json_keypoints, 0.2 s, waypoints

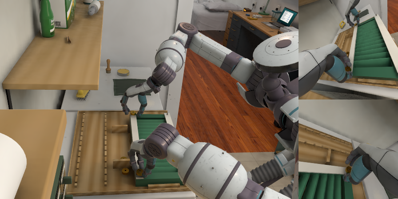R 743 -164 79, 5 -2 -100, 91 -41 6, 40, tips 21 28 153, 34 86 155, 9 90 155. L 743 245 80, 1 -2 -100, -45 89 -3, 22, tips 22 -39 152, 32 -76 152, 9 -86 154. Base. Camera 872 1060 825, -14 -87 -48, -99 12 7
{"right": {"points": [736.6, -161.9, 199.0, 715.8, -151.9, 77.5, 770.4, -176.2, 80.9], "thumb": [21.4, 27.8, 153.1], "index": [33.5, 86.4, 154.7], "middle": [9.1, 89.7, 155.1]}, "left": {"points": [741.4, 247.4, 199.7, 733.5, 263.2, 79.2, 752.4, 226.0, 80.3], "thumb": [21.8, -39.0, 152.1], "index": [32.3, -76.2, 151.9], "middle": [9.3, -86.0, 153.9]}, "base": [0.0, 0.0, 0.000]}

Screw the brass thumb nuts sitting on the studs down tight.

{"right": {"points": [737.1, -161.6, 198.5, 715.9, -151.6, 77.0, 771.2, -176.1, 80.4], "thumb": [21.5, 27.8, 152.7], "index": [33.5, 87.2, 154.8], "middle": [9.1, 88.2, 154.4]}, "left": {"points": [739.9, 248.6, 198.5, 731.2, 260.6, 77.9, 755.6, 230.2, 79.4], "thumb": [22.3, -40.2, 152.6], "index": [31.9, -74.6, 152.2], "middle": [9.4, -81.9, 153.6]}, "base": [-0.1, -0.2, 0.000]}
